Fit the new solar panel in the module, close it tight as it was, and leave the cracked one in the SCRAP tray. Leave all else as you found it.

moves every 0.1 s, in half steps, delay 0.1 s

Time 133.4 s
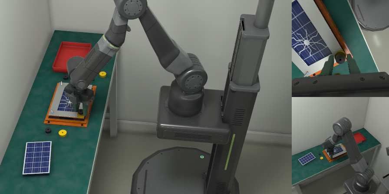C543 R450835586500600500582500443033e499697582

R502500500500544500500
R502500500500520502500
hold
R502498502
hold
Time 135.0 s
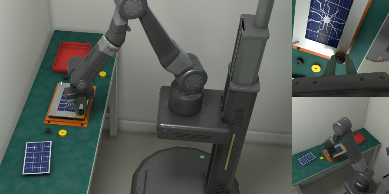C543 R450835586500600500590500544023e499697582

R502498500500382500500
R502498500500380500500
R502498502502380500500
R502498502502382500500
R502498502500382500500
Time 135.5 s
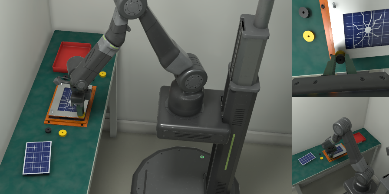C543 R450835586500600500498500600023e499697582

R502498502500382500500
R502498502500382500500
R502498500500382500500
R502498500500382500500
R502498500500380500500
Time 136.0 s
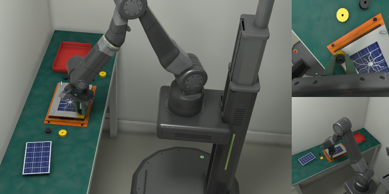C543 R450835586500600500409500542023e499697582

R502498502500380500500
R502498502500382500500
R502498502500382502500
R500498500500382502500
R500498500500382500500
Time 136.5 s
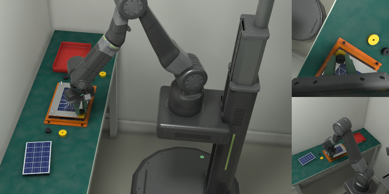C543 R450835586500600500423500436023e499697582

R502498500500388500511
R502498502500420500500
R502498500500456500500
R502498500500482500500
hold
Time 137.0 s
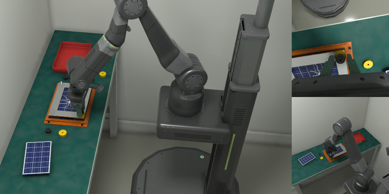C543 R450835586500600500486500401034e499697582

hold
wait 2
R502498502500550502500
R502498502500598502500
R502500500500616500500
R502500500500618500500
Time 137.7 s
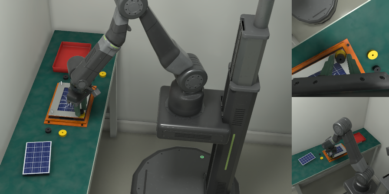C543 R450834586500600500443500418034e499697582

R502498500500618500500
R502498500500618500500
R502498502500618500500
R502500502500618500500
R502498500500620500500
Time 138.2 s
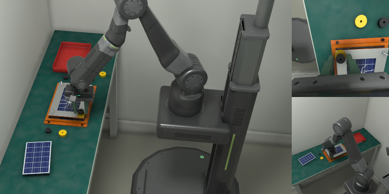C543 R450834586500600500401500516034e499697582

R500498500500620500500
R502498500500618500500
R502500500500618500500
R502500500500618500500
R502498502500618500500
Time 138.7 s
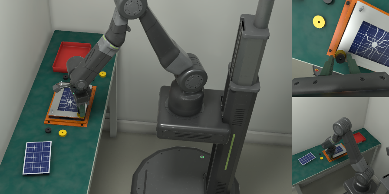C543 R450835586501600500472500596034e499697582

R502498502500618502500
R502498500500618502500
R502498500500618500500
R502498500500618500500
R500500500500618500500
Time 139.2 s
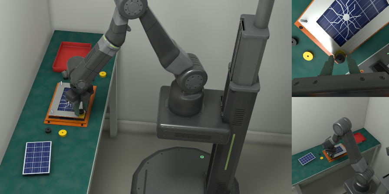C543 R450834586500600500575500567034e499697582

R502500500498618500500
R502498502500618500500
R502498502500618500500
R500498500500618502500
R502498500500612502483
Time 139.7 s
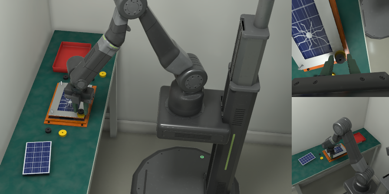C543 R450835586500600500592499462034e499697582

R502498500500580500500
R502500500500544500500
R502500502500518500500
R502498502500506500500
hold
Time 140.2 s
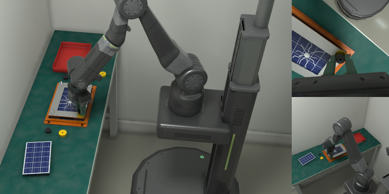C543 R450835586500600500561500421023e499697582

R502498500
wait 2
R502498500500450500500
R502498500500400500500
R502498500500382500500
R502498500500382500500
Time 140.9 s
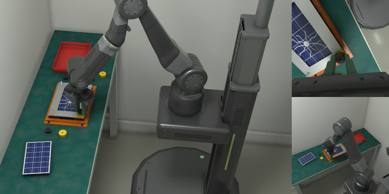C543 R450835586500600500590500457023e499697582

R502498500500382500500
R502498500500382500500
R502498500500382500500
R502498500500382500500
R502498500500380500500
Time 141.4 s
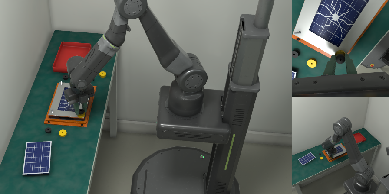C543 R450835586500600500578500563023e499697582

R502498500500380500500
R502498500500382500500
R502498500500382500500
R502498500500382500500
R502498500500382500500
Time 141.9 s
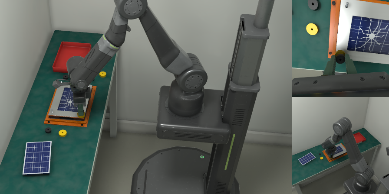C543 R450835586500600500476500597023e499697582

R502498500500382500500
R502498500500382500500
R502498500500382500500
R502498500500380500500
R502498500500380500500
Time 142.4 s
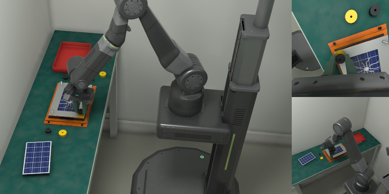C543 R450834586500600500402500521023e499697582

R502498500500382500500
R502498500500382500500
R502498500500382500500
R502498500500382500500
R502498500500388500511
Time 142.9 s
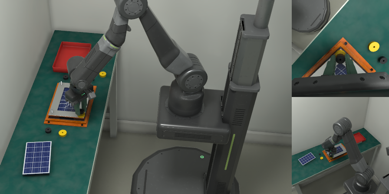C543 R450834586500600500439500421023e499697582

R502498500500420500500
R502498500500456500500
R502498500500482500500
hold
hold
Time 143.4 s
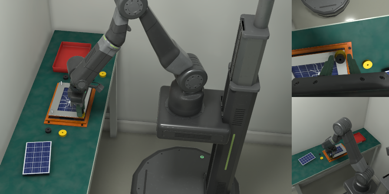C543 R450834586500600500487500401034e499697582

R502498502500500500500
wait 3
R502500500500550500500
R502500500500600500500
R502498500500616502500
R502498502500618502500
R502498502500618500500
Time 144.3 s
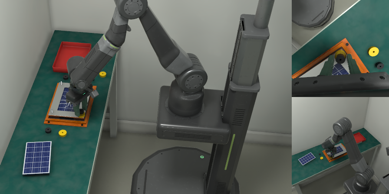C543 R450834586500600500434500425034e499697582

R502500500500618500500
R502500500500618500500
R502498500500618500500
R500498502500618500500
R500498500500618500500
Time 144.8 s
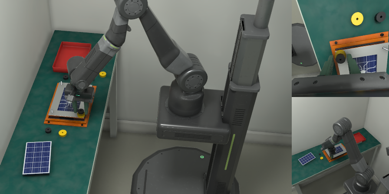C543 R450834586500600501404500527034e499697582

R502498500500620500500
R502498500500618500500
R502500500500618502500
R502500500500618502500
R502498500498618500500
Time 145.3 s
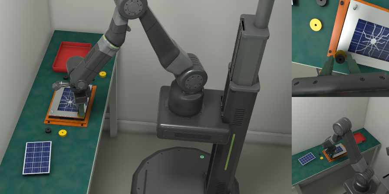C543 R450834586500600501483499599034e499697582

R502498502498618500500
R502498502500618500500
R502498500500618500500
R502498500500620500500
R502500500500620500500
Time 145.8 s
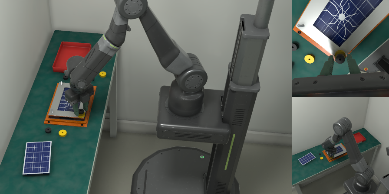C543 R450834586500600500581500558034e499697582

R502500500500618500500
R502498500500618500500
R502498502500618500500
R500498502500612502483
R500498500500580502500
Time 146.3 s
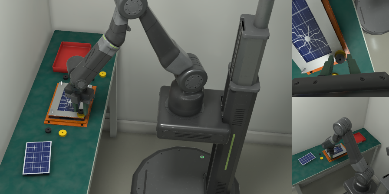C543 R450834586501600500587499451034e499697582

R502498500500544500500
R502500500500518500500
hold
hold
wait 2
R502500500500450500500
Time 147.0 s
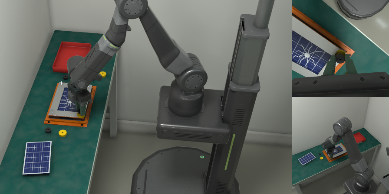C543 R450834586500600500561500420024e499697582

R502500500500400500500
R502500500500384500500
R502500502500384500500
R502500502500382500500
R502500502500382500500
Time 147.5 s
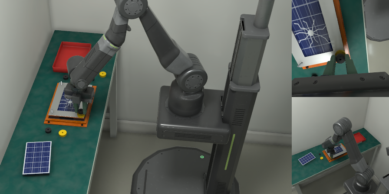C543 R450834586500600500599500489024e499697582

R502500500500382500500
R502500500500382500500
R502500500500382500500
R502500502500382500500
R502500502500382500500
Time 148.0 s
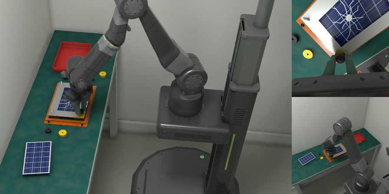C543 R450834586500600500553500585024e499697582

R502500500500382500500
R502500500500382500500
R502500500500382500500
R502500500500384500500
R502500500500384500500
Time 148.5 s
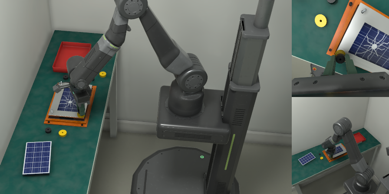C543 R450834586500600500447500585024e499697582

R502500500500382500500
R502500500500382500500
R502500500500382500500
R502500500500382500500
R502500500500382500500
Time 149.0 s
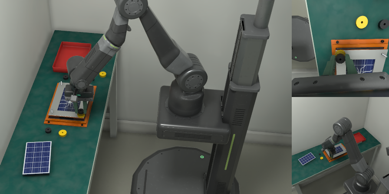C543 R450834586500600500401500490024e499697582

R502498500500390500500
R502496500498428500500
R502494500498468500500
R502494502500490500500
hold
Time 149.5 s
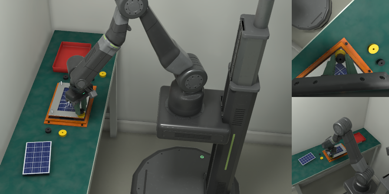C543 R450834586500600500437500422024e499697582

hold
hold
R502484500
R502470498
R500476486500506502500
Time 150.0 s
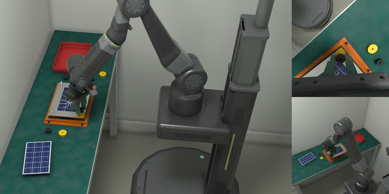C543 R450831586500600500438500422024e501696583

R498492472500512502500
R495512446500520500500
R493528426500530500500
R493550424498534500500
R495564438498532500500
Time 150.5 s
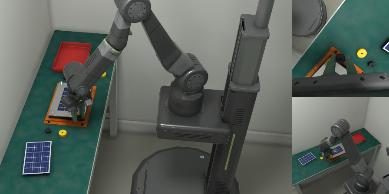C543 R449834573500600501424500435024e501697576

R500556464500524500500
R500536484500516500500
R500518496
R502506500498502500514
R502500502
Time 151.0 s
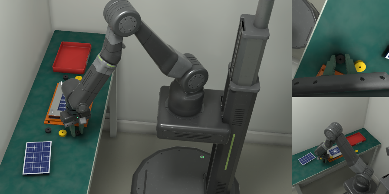C543 R448845565500600500414500448024e493705568

hold
hold
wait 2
R502476502500502502508
R502452506500506502500
R506434522500510500500
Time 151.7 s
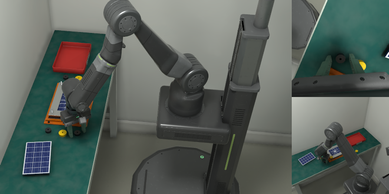C543 R448843566500600500414500449046e494704569

R506432542500514500500
R509452566500518500500
R511480580500524498500
R509496572500526498500
R507502552502524500500
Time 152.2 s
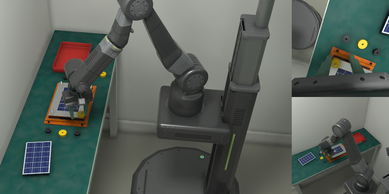C543 R449830579500600500407500463046e502695579

R504514528502520500500
R502528510500518500500
R500532502500512500500
R502530502500506500500
R502518500
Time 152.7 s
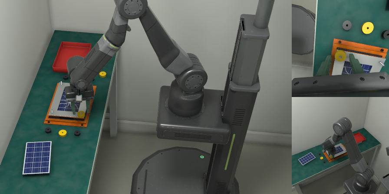C543 R450835586500600500402500480046e498698582

R502508500
R502500500500500502500
hold
hold
R502498500500500500479
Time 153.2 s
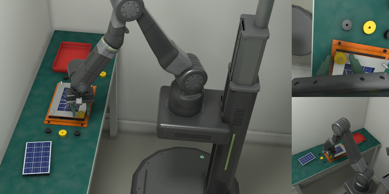C543 R450838586500600500402500481046e496699581

hold
hold
hold
hold
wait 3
R502478502
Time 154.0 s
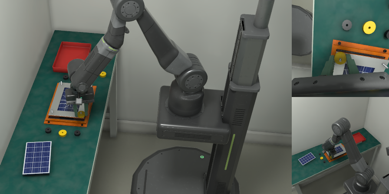C543 R450838586500600500402500481030e496699581

R502456500500502500500
R502456500500504500500
R504468494500506500500
R510484470500508500500
R517496440500508500500
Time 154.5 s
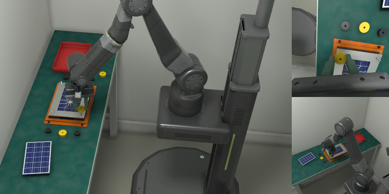C543 R450829585500600500401500485030e503695583

R523514414500508500500
R529532396500510500500
R529554398500508500500
R525564414498506500500
R515556446498504500500
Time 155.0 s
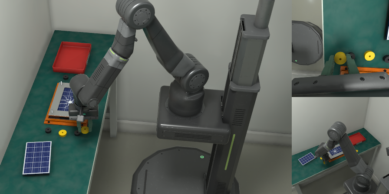C543 R457838560500600501400500493030e503698568

R508538476
R504518494
R502506500500502500516
hold
hold
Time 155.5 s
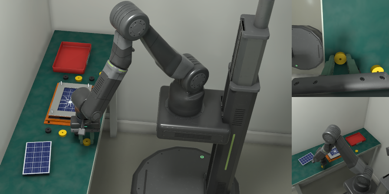C543 R458845554500600501400500495030e499704560

hold
hold
hold
R500476504498500500500
R500452510
R498432536498504500500
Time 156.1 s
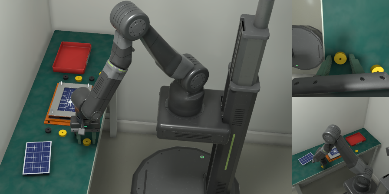C543 R458844555500600500400500495046e500703561

R495428566500506500500
R489448596500508500500
R487476614500508500500
R485494622500510500500
R485498624502510500500
